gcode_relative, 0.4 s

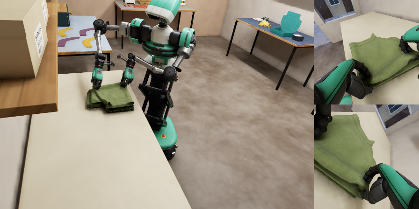R 462 -333 883, 16 -30 -94, 79 61 -6, 30, tips 13 24 124, 23 69 125, 6 67 125, -10 41 66, -22 40 59. L 331 -187 880, 13 -38 -92, -80 -58 12, 28, tips 14 -25 124, 23 -67 125, 7 -68 125, -10 -41 65, -21 -39 60. Base. Camera 1709 512 1748, -80 -23 -56, -34 94 9

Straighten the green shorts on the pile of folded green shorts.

T1 G91 G1 X-1.1 Y-1.8 Z2.0 A-1.1 B3.1 C0.0 S36.3
T1 M100 (thumb) 1.3 -2.6 -0.1
T1 M100 (index) -0.2 3.0 0.0
T1 M100 (middle) 0.0 4.0 -0.3
T2 G91 G1 X-1.6 Y-0.1 Z2.1 A-1.3 B2.3 C-0.5 S37.0
T2 M100 (thumb) -0.2 4.4 -0.4
T2 M100 (index) 0.0 -3.5 0.0
T2 M100 (middle) 0.2 -3.6 0.0
T2 M100 (ring) 0.0 1.0 1.0
